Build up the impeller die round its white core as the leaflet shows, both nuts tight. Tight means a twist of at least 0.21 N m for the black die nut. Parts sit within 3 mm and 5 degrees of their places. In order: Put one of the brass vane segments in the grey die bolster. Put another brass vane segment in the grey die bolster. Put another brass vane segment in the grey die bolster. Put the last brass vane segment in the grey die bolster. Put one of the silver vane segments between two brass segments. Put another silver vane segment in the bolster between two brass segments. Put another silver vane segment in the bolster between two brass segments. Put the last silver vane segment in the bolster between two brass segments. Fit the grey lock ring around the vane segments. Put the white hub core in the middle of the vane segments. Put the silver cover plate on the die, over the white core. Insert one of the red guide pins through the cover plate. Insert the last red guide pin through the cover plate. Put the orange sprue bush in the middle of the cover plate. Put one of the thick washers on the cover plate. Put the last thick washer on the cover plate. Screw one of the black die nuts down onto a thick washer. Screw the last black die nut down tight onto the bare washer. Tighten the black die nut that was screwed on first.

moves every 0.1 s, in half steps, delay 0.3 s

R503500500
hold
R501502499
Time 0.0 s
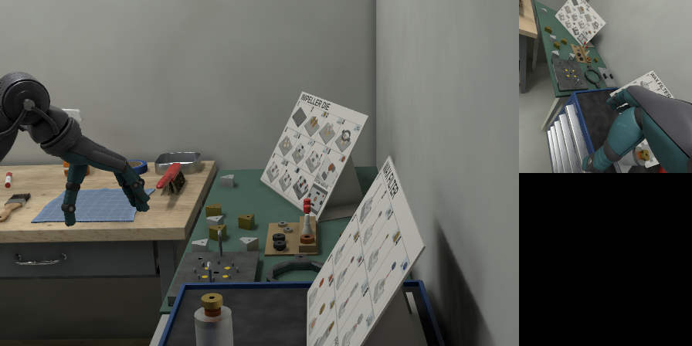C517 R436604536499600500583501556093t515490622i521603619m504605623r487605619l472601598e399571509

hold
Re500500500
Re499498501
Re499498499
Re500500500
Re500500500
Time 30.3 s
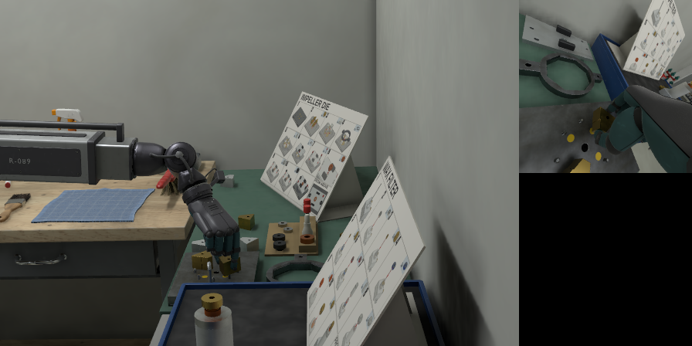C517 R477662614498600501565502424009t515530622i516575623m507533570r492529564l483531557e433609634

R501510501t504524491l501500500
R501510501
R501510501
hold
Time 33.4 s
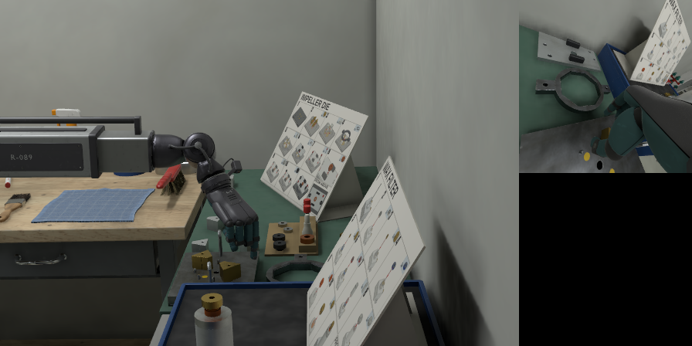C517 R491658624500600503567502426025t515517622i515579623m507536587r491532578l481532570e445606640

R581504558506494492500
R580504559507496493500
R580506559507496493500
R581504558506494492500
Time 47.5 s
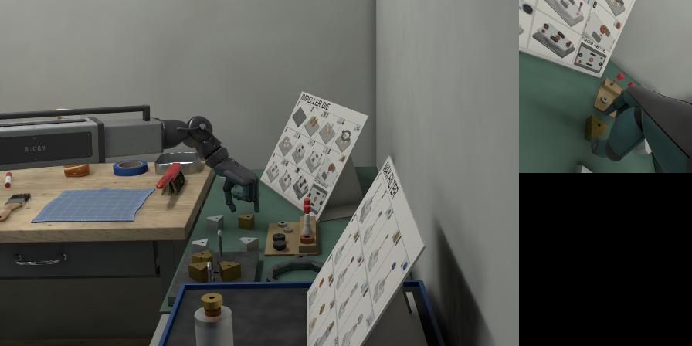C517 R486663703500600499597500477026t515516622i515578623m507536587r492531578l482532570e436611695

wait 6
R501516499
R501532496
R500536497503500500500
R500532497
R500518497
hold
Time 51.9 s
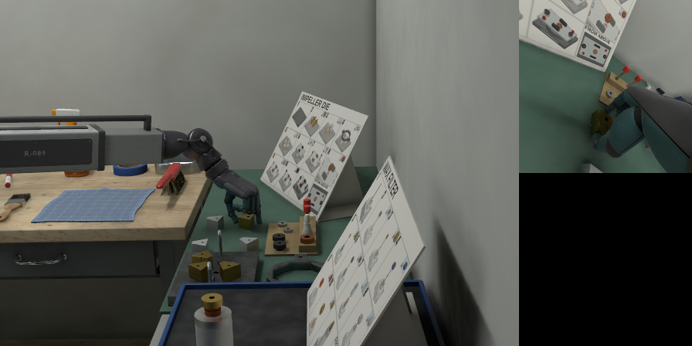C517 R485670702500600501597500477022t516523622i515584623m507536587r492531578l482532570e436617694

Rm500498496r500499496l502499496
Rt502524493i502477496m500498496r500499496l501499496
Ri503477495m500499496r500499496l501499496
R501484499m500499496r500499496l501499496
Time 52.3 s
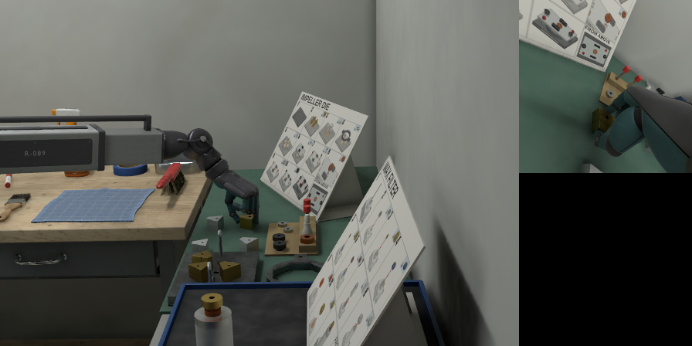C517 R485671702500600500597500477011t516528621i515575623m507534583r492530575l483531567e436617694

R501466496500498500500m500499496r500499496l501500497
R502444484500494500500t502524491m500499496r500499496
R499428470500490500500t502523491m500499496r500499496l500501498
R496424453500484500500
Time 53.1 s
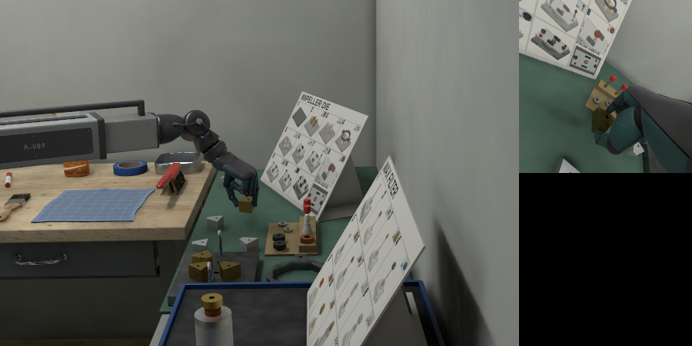C517 R485653694500600500599500487008t515530622i516575623m507531573r492528567l484531558e434601682

R494490400499464501500
R493496398500464500500
R491498399500464500500
R493500401497464500500
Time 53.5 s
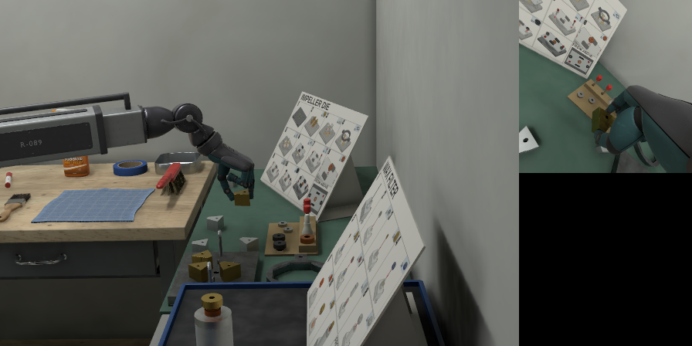C517 R483647675500600500599500512009t515530622i516575623m507532571r492529565l483531557e432597659

R493502401497464500500
R494514402499464501500
R494526405500466500500
R494542416500470500500
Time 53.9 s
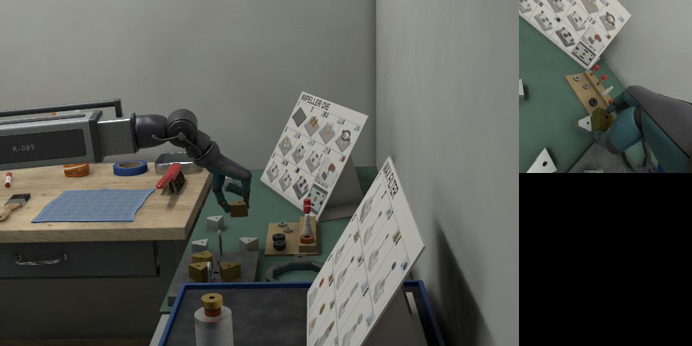C517 R481646653500600500592500539009t515530622i516575623m507533570r492529564l483531556e433597635

R495552429499474501500
R496548450499482501500
R499536470497488500500
R499520487
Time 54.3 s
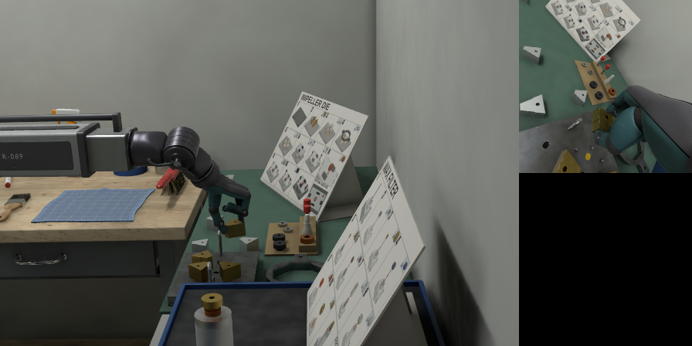C517 R479654633501600501580499560009t515530622i516575623m507533570r492529564l483531556e436604616

R500506497
Rt504524491r500500498l501500501
hold
hold
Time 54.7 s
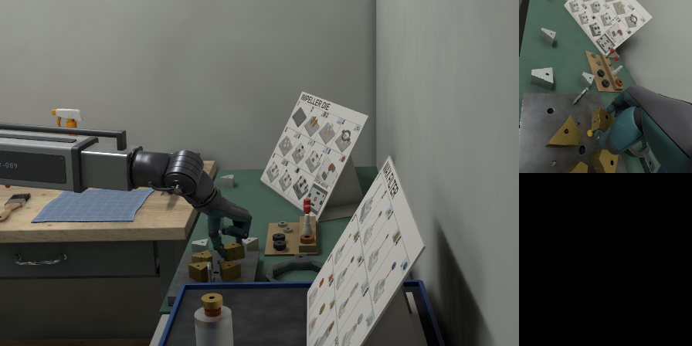C517 R479660627501600500575500566009t515530622i516575623m507533570r492529564l483531556e437608612

hold
hold
R500498503
hold
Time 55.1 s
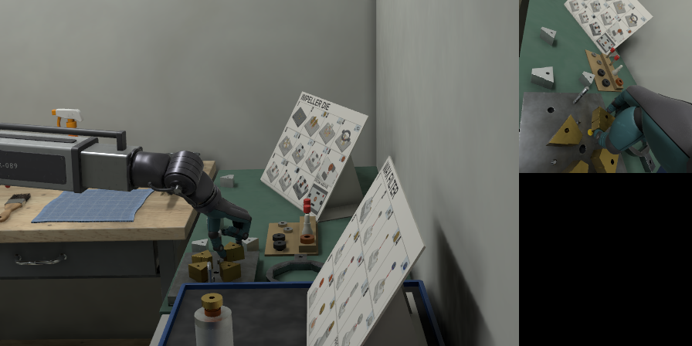C517 R479660627500600499575500566009t516530622i516575623m507533570r492529564l483531556e437608612

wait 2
R500500500
R499504499499502501500
R499506499497502503500
R499504499496502504500
R499506499
R499508501
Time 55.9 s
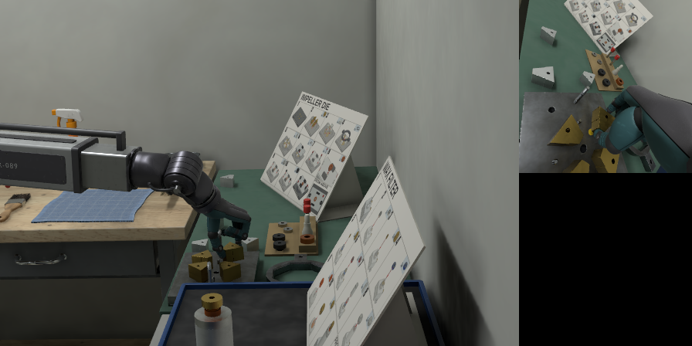C517 R479661627500600499575501566009t516530622i516575623m507533570r492529564l483531556e436609612

R501510501
R501510501
R501510501
R501508501
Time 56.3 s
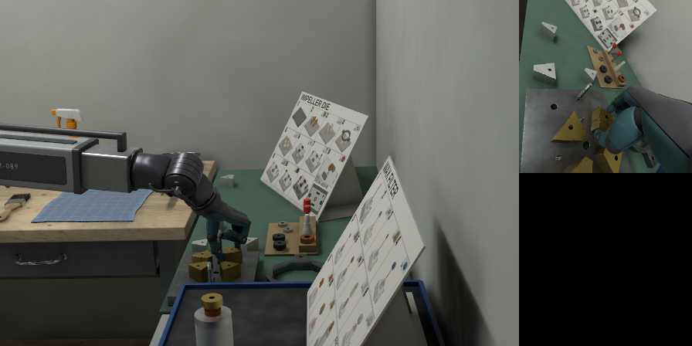C517 R478663627498600497576503565009t516530622i516575623m507533570r492529564l483531556e437610612

R501506501
hold
R501498501
hold
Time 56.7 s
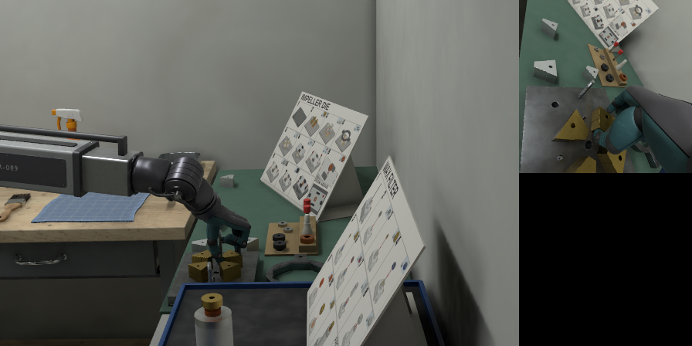C517 R478665626498600497576503565009t516530622i516575623m507533570r492529564l483531556e437611612

hold
R501500501
hold
hold
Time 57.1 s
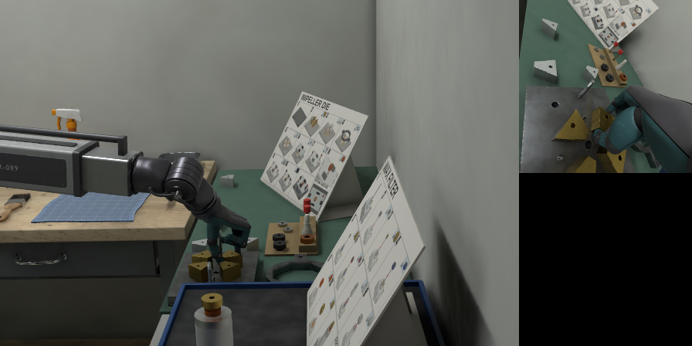C517 R478665626498600497576503565009t516530622i516575623m507533570r492529564l483531556e436611612

R501502501t502520492i501481497r500500499
Rt500508498i500493500
Rt500499500i501500500r499500500l500500499
Ri501500500r499500500l500500499
R503502503t500499500i501500500r500500499l500500501
Ri500501500r501500500l500500501
Rt500498500i499502500
Rt500492500i499506500m500500504r500500503l500500504
R501500501t499487499i499505500m500501510r499501506
Rt499491500i499502500m500502511l500500506
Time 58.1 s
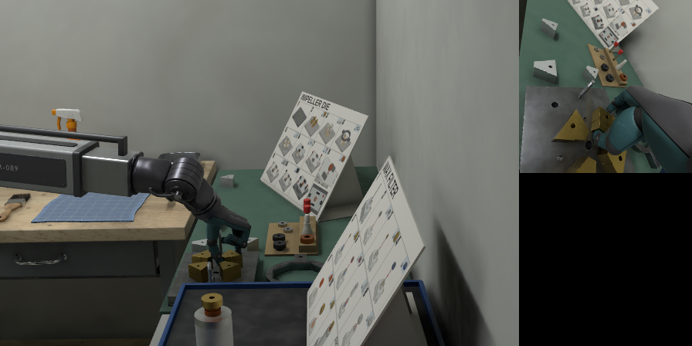C517 R478665627498600497576503565013t516527622i516578623m507533570r492529564l483531556e437611612

R501498501t499496500i500499500m500503510l500501509
R504484504i500498500m500501503r500501503l500500505
R506466509500502500500i500498500m499501503r500501503
R501456524500508500500i500498500m499501503r500501503l500501502
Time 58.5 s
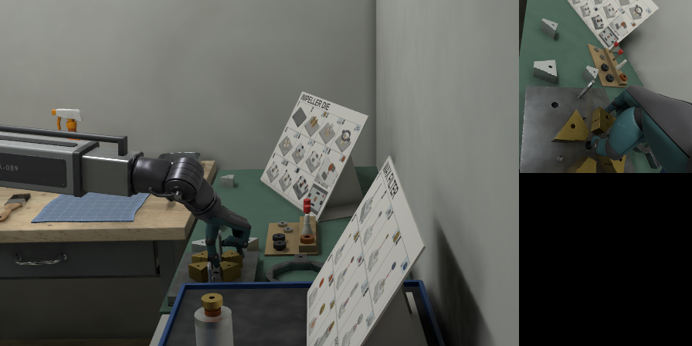C517 R478665627498600497576503565027t515516622i515583623m507534580r492529570l482531562e437611612

R495454544499514499500i500498500r500501503l500501502
R491454568496524496500m500501502r500501503l500501502
R485458590496532496500r500500503l500501504
R483464603494536494500
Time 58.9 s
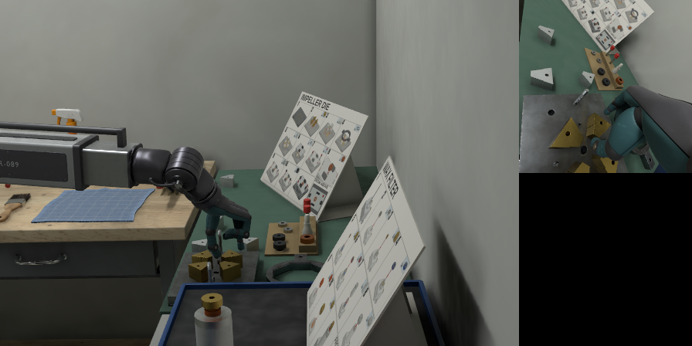C517 R478657630498600497579503562026t515516622i515580623m506535585r492531575l482531566e435604618

R482472607494538494500
R482480610494540494500
R482492610493540496500
R484504610494540497500
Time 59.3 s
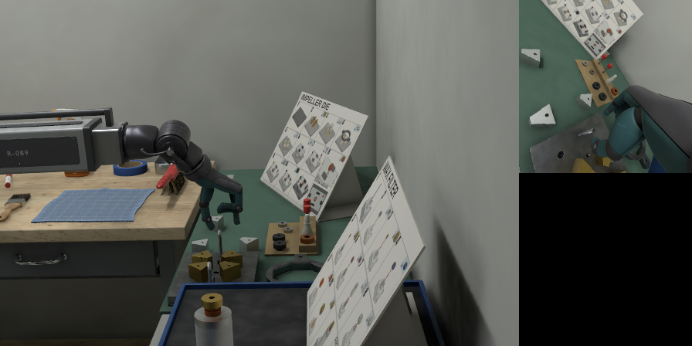C517 R475649649500600493591503541026t515517622i515579623m506536586r492531578l482532570e425598641

R483516609494538497500
R483530606493538498500
R485542602494538500500
R487548596494536500500
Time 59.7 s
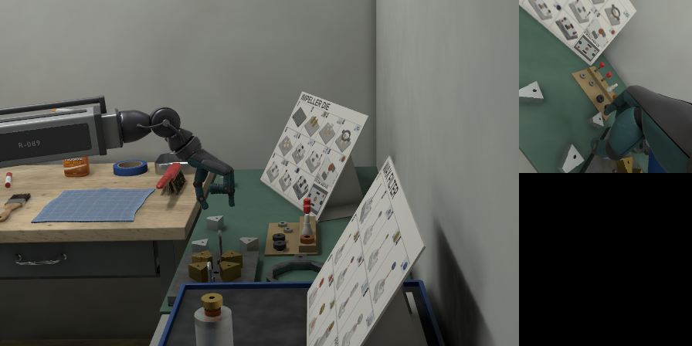C517 R471648673500599487599501511026t515517622i515579623m506536586r492531578l482533570e419598669

R488552588494532500500
R489544569496524501500
R494532548499516501500
R498518524499508501500
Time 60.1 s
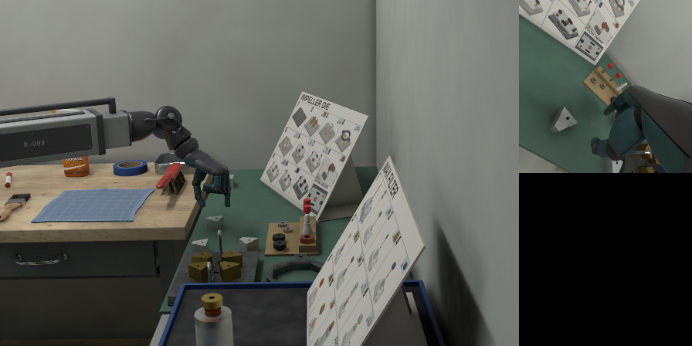C517 R467657694497598482599500483026t515517622i515579623m506536586r492531578l482533570e419607695

R500506506
hold
hold
R503500500
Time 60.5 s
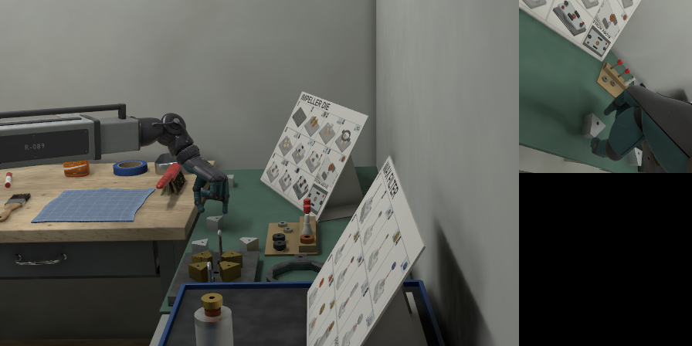C517 R465663703495598480596499473026t515517622i515579623m506536586r492531578l482533570e420611703

hold
hold
R503500497
hold
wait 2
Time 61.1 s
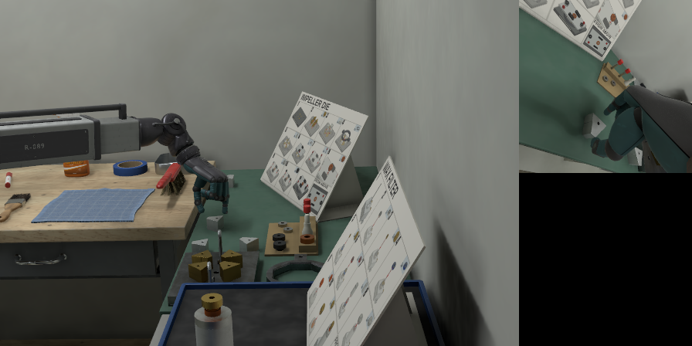C517 R465663703495598480596500473026t515517622i515579623m506536586r492531578l482533570e420611703

R503518497500502500500
R501534496
R501536496
R501532496
R501520499
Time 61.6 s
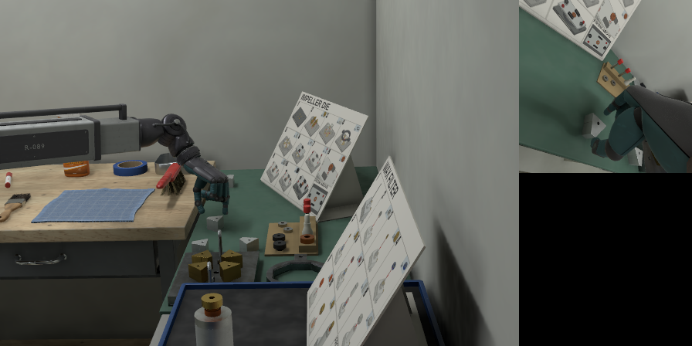C517 R465665702495598480596500472026t515517622i515579623m506536586r492531578l482533570e420614702

hold
hold
hold
hold
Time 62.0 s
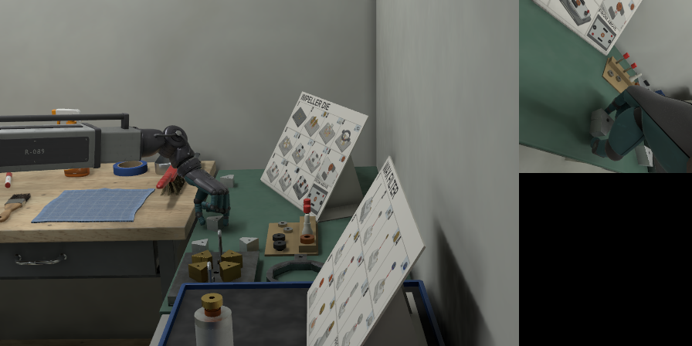C517 R465671702495598480596500472026t515517622i515579623m506536586r492531578l482533570e421617702

hold
Rt500503500i500496500
hold
Ri500496500
Rt500502500i500495500
Rt500503500i500494500
Rt500504500i500494500
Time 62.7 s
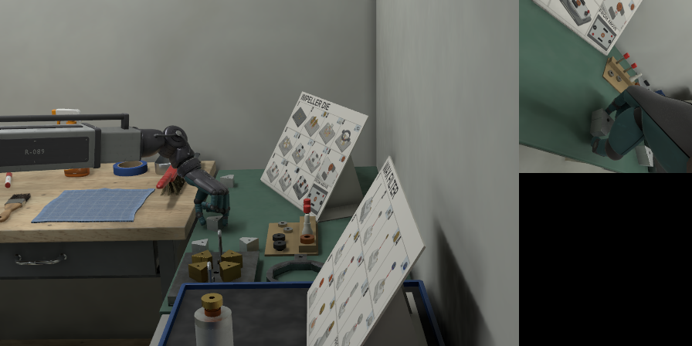C517 R465671702495598480596500472023t515518622i515576623m506536586r492531578l482533570e420617702

Rt500505500i500493500
Rt500501500i500497500
Rt501508498i501490499m500500499r500500498l501500500
Rt501517495i502483497m500498496r500499496l501499497
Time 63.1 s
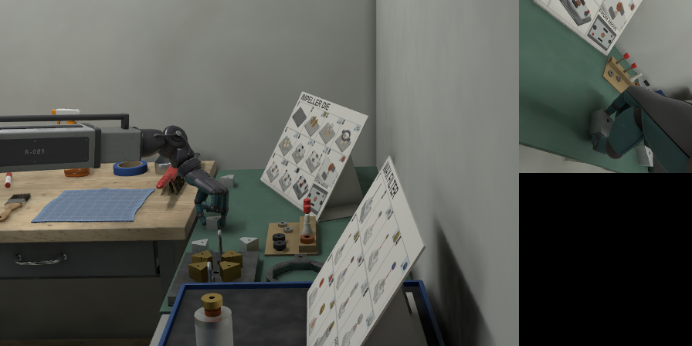C517 R465671702495598480596500472017t515521622i515571623m506536586r492531578l482533570e420617702

Rt502522493i503479495l501499496
R501498499m500498496r500499496l502499496
R503480494500498500500m501498496r500499496l502500496
R506460486500490500500t502521494m501499496r500499496l501500496
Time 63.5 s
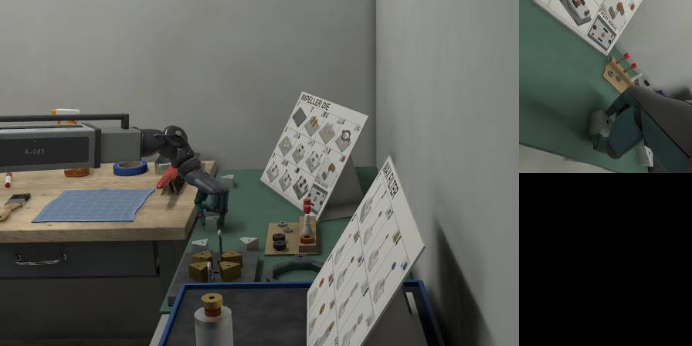C517 R465671702495598480596500472014t515521622i516567623m506535583r492530576l482532567e421617702

R509442466499474501500m500499496r500499496l501499496
R513430445499458501500m500499496r500499496l500499496
R515430427500446500500m500499496r500499496l500499496
R515434415500438500500m500499496r500499496
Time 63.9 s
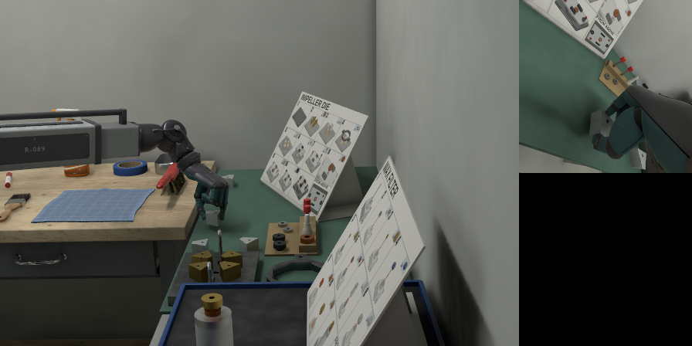C517 R466663698496598479598500481013t515522622i516567623m507533578r492529571l484531562e420611697

R515448407500434500500m500499496r500500496l500501498
R514462403500432500500
R513476398499430499500i502481495m500500497r500500497
R513488398499430499500
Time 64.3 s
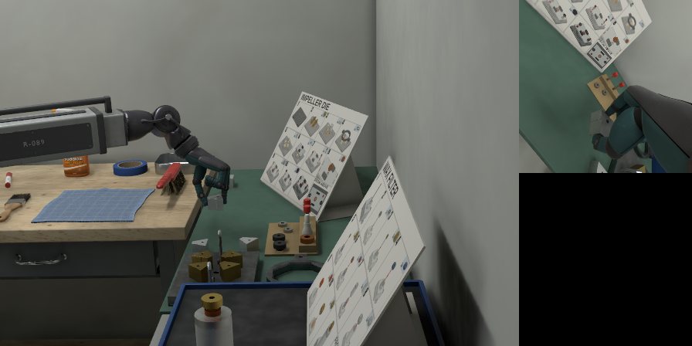C517 R469649681505598480596501526013t515522622i516567623m507532573r492528567l483530558e419599672

R510496398499430501500
R507498398499430501500
R506500400500430500500
R503506402500430500500
